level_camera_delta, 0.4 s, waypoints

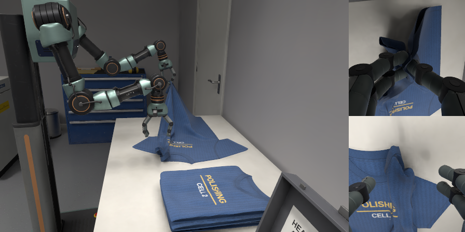R -69 426 1063, 0 100 0, -100 0 2, 81, tips 0 -50 145, 12 48 147, -12 47 146. L -22 286 1606, 29 96 5, 96 -29 -3, 0, tips 0 8 146, 12 -6 146, -12 -5 147. Base. Camera 559, 1 31 95, 100 -2 0

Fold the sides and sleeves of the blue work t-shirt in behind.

R486503524500500500491t500505500i500495500m500495500 L501500499t500471482i500522488m500522488
